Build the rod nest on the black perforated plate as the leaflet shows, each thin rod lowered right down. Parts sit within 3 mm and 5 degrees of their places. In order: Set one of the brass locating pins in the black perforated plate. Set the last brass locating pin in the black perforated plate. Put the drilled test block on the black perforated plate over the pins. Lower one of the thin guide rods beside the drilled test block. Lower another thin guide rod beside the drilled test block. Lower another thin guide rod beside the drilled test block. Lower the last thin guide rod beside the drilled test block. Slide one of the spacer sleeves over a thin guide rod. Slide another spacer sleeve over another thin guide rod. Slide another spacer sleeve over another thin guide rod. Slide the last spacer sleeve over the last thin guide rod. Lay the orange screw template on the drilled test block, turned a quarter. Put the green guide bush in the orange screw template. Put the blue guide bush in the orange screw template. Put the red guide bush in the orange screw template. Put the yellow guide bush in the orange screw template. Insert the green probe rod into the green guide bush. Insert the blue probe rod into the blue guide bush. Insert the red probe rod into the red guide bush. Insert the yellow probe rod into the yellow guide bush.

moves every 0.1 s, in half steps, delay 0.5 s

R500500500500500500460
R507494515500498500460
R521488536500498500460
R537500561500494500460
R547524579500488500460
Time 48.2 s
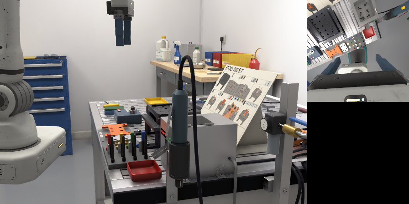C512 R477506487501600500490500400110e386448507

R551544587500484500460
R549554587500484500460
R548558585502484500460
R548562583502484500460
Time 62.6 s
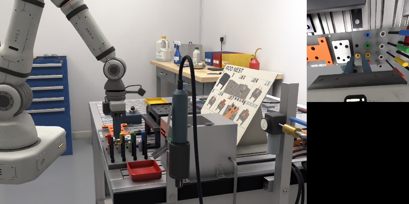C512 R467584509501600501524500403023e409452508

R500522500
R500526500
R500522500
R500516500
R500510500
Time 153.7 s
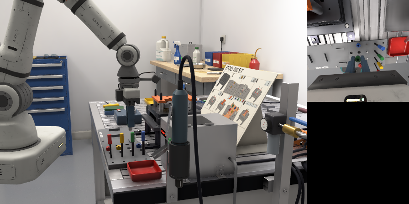C512 R479573504501600501524500403017e409452507

R572454572
R577468575
R580486578
R580500578
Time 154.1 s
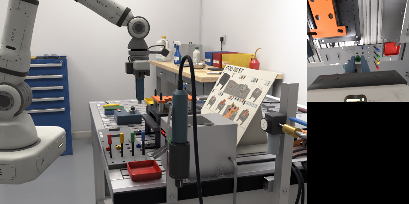C512 R488549514501600500524500403017e404450509

R577520575
R569538566
R545546545
R524542525
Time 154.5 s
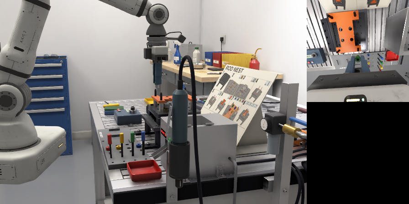C512 R504540529500600500524500403017e414454513

R508524508
R502510501
hold
hold
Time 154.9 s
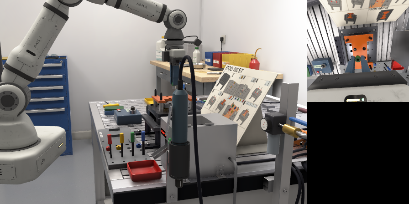C512 R519546544500600501524501403017e431462521

R500504500
R500508500
R500510500
R500510500
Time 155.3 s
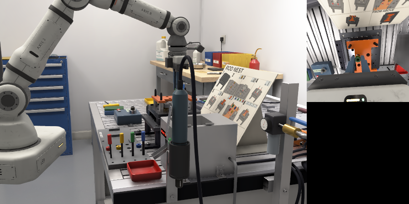C512 R521550546501600501524501403017e435465523

R500512500
R500514500
R500512500
R500510500
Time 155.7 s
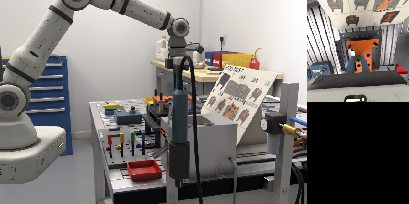C512 R521551546501600501524501403017e435465523

hold
hold
R500500498500500500510
R500500498500500500507
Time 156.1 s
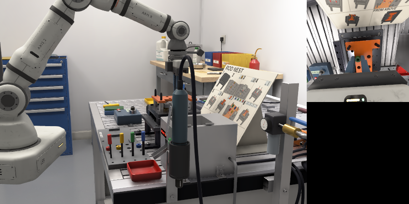C512 R521554546501600501524501403017e436466523

R500500500
hold
R498496500
R494472493
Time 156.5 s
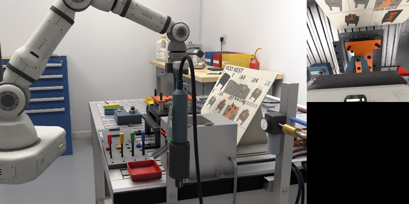C512 R521555546501600501524501403017e436466523

R486444485
R469434464
R452440445
R439462430
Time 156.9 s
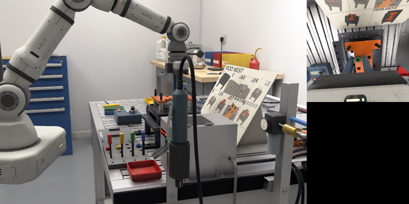C512 R521555546501600501524501403027e436466523

R431486424
R431510422
R433526423
R438544428
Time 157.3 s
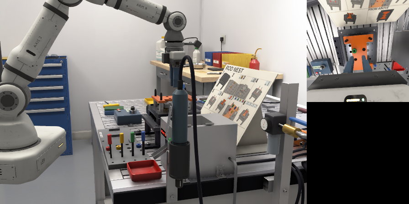C512 R517544541501600501524501403024e431462520

R444558435
R450572444
R458580450
R466590461
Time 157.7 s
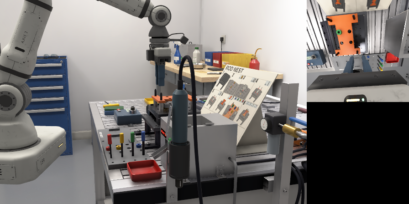C512 R504542527501600501524501403024e416454513

R475596471
R483598481
R489596488
R494578493
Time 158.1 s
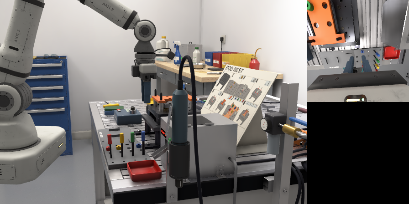C512 R491556511501600501524501403024e410452509

R498554499
R500526500
hold
hold
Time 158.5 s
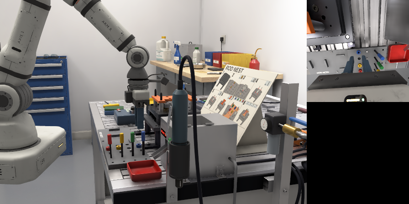C512 R486574506501600501524501403024e416454507

hold
R500506500
R500514500
R500516500
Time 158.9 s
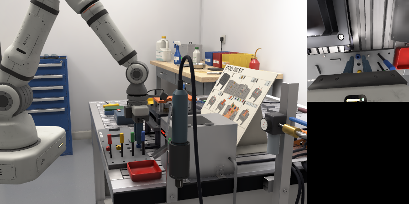C512 R485587505501600501524500403024e424458506

R500512500
R498510500
R498508500
R500504500
hold
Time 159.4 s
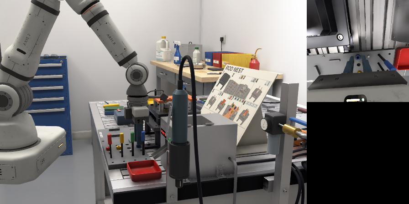C512 R486588505501600501524500403024e426458506

R500500500500500500476
hold
hold
hold
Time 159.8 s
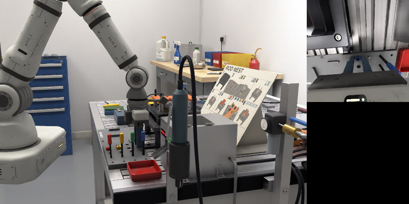C512 R485591505501600501524500403024e427459506

R500494500
R500470502
R503442503
R508418506
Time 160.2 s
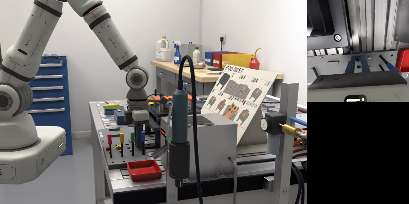C512 R485591505501600501524500403017e427459506

R515406511
R521402518
R528404524
R536408531
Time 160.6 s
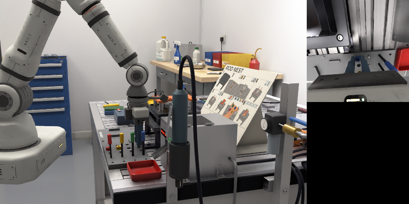C512 R486587505501600501524500403017e426458506

R543414535
R549422542
R554430547
R562440554
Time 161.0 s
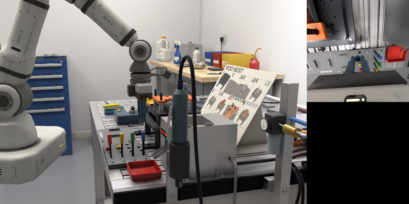C512 R489567508501600501524500403017e415454508

R569450558
R572468561
R574488563
R566520557
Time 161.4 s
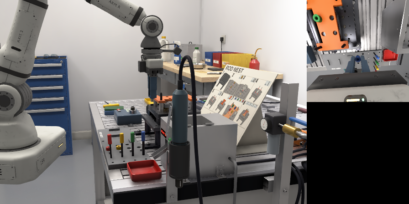C512 R499549516501600501524500403017e413453510

R556546547
R533552527
R513544511
R500524502
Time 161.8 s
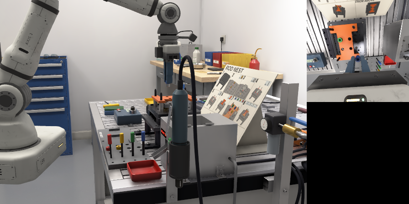C512 R512540527500600501524500403017e423457514

hold
hold
hold
hold
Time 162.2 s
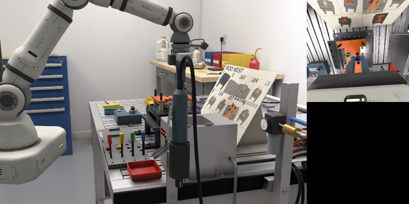C512 R523547537500600501524501403017e435464519

R500504500
R500508500
R500510500
R500510500
R500512500
R500514500
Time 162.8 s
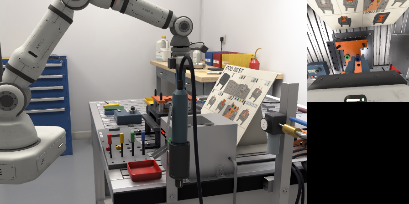C512 R523550537501600501524501403017e436465519

R500512500
R500510500
hold
hold
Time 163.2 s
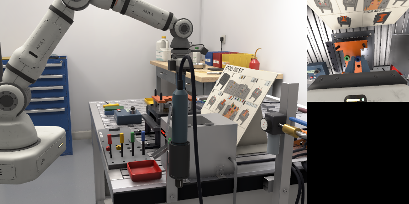C512 R523552537501600501524501403017e436465519

hold
R500502500500500500510
R500502500500500500507
hold
